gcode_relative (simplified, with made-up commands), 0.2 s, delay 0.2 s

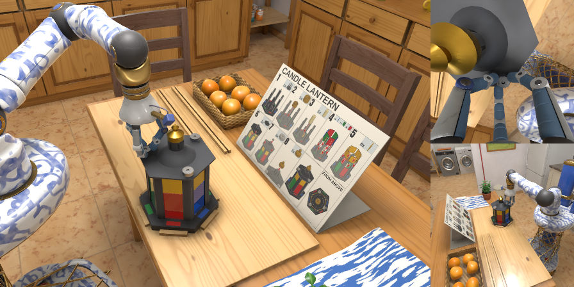R 309 -249 203, 2 -3 -100, -88 47 -4, 19, tips 0 -16 145, 16 9 146, -17 1 144. Base. Camera -147 -806 763, 63 48 -61, 62 -78 3

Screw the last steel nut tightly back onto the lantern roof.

G91 G1 X0.2 Y-0.3 Z0.4 A0.0 B0.0 C0.0 S25.0
M100 (thumb) 0.0 -2.2 -0.4
M100 (index) 2.1 1.0 -0.2
M100 (middle) -2.0 0.8 -0.5
